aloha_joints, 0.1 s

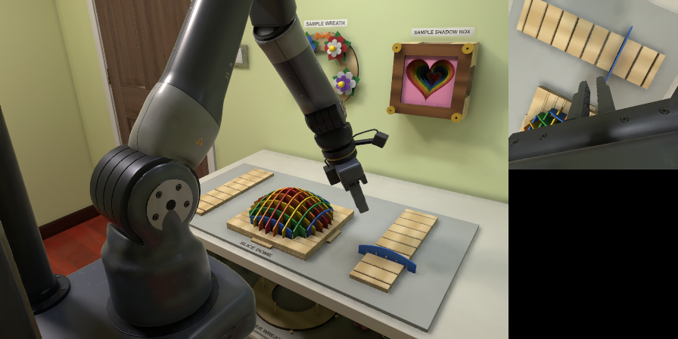R joints 5 40 100 -34 28 73, 516 -100 123, 24 -29 -93, -76 -65 1, 13. Torso joints 575. Base. Camera -180 -404 518, 69 61 -38, 64 -76 -5
[0.090, 0.699, 1.749, -0.600, 0.490, 1.271, 0.12, 0.575, 0.000, 0.000, 0.000]

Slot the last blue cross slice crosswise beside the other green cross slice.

[0.114, 0.723, 1.715, -0.620, 0.551, 1.415, 0.12, 0.575, 0.000, 0.000, 0.000]
